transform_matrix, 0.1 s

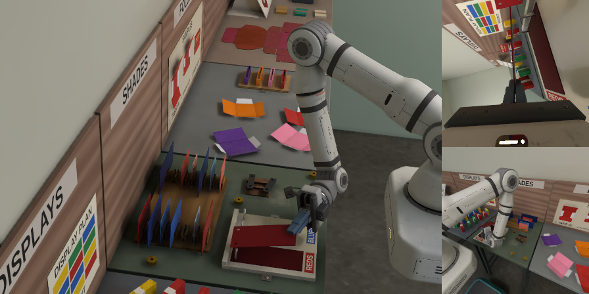R 393 84 90, 39 91 -14, -19 -7 -98, 2. Base. Camera 413 1366 1067, 11 -85 -51, -99 -16 5
matrix: 0.903 -0.187 0.388 0.393 -0.406 -0.073 0.911 0.084 -0.142 -0.980 -0.142 0.090; gripper: 0.002
base: 0.000 0.000 0.000

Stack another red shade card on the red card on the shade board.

matrix: 0.895 -0.196 0.400 0.392 -0.418 -0.061 0.906 0.085 -0.153 -0.979 -0.137 0.086; gripper: 0.000
